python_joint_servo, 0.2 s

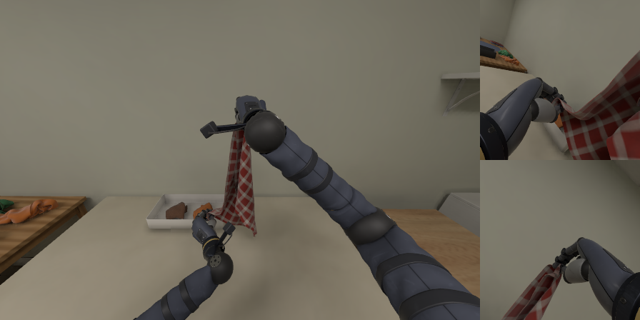R joints 81 12 -48 103 4 -81 49, 642 -3 1407, 82 10 -57, 56 7 82, 0, tips 9 51 119, 23 49 123, 3 62 128, -13 50 122, -27 52 110. L joints 28 16 -52 102 -51 -82 137, 626 114 1046, 94 -16 -31, -26 -91 -31, 0, tips 15 -50 121, 22 -56 125, 4 -53 124, -12 -51 122, -28 -53 109. Torso joints 765. Base. Head 0 25. Camera 143 0 1510, 91 0 -42, 0 -100 0
right.servo_j([1.422, 0.209, -0.844, 1.791, 0.070, -1.418, 0.858])
right.gripper.move(0.000)
right.move_thumb(0.009, 0.051, 0.119)
right.move_index(0.023, 0.049, 0.123)
right.move_middle(0.003, 0.062, 0.128)
right.move_ring(-0.013, 0.050, 0.122)
right.move_little(-0.027, 0.052, 0.110)
left.servo_j([0.497, 0.271, -0.900, 1.782, -0.896, -1.440, 2.386])
left.gripper.move(0.000)
left.move_thumb(0.015, -0.050, 0.121)
left.move_index(0.022, -0.056, 0.125)
left.move_middle(0.004, -0.053, 0.124)
left.move_ring(-0.012, -0.051, 0.122)
left.move_little(-0.028, -0.053, 0.109)
torso.move(0.765)
base.move(0.000, 0.000, 0.000)
head.move(-0.001, 0.438)

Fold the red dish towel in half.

right.servo_j([1.400, 0.235, -0.831, 1.807, 0.103, -1.384, 0.845])
right.move_thumb(0.019, 0.076, 0.104)
right.move_index(0.019, 0.036, 0.116)
right.move_middle(0.005, 0.044, 0.120)
right.move_little(-0.028, 0.052, 0.110)
left.servo_j([0.516, 0.392, -0.888, 1.870, -0.820, -1.383, 2.262])
left.move_thumb(0.020, -0.077, 0.104)
left.move_index(0.019, -0.036, 0.116)
left.move_middle(0.005, -0.047, 0.120)
left.move_ring(-0.012, -0.052, 0.122)
